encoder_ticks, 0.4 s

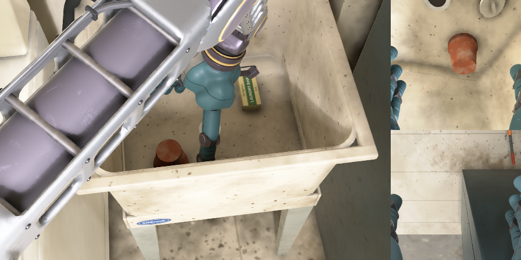R joints -19 66 -6 95 -31 28 -44, 651 45 265, 0 0 -100, 0 100 0, 202, tips 0 -119 232, 37 116 235, 0 116 235, -37 116 235. L joints 41 68 -31 69 4 49 52, 346 764 148, -36 -10 -93, 25 -97 1, 202, tips 0 120 232, 37 -117 235, 0 -117 235, -37 -117 235. Torso joints 189. Camera 332 169 1198, 3 48 -88, 99 -12 -3
1831,2805,1983,3130,1692,2363,1542,202,0,-119,232,37,116,235,0,116,235,-37,116,235,2512,2824,1698,2828,2097,2600,2638,202,0,120,232,37,-117,235,0,-117,235,-37,-117,235,189

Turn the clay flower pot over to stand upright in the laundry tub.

1831,2805,1984,3128,1693,2365,1541,202,0,-119,232,37,116,235,0,116,235,-37,116,235,2507,2855,1687,2803,2100,2636,2673,202,0,120,232,37,-117,234,0,-117,234,-37,-117,234,189
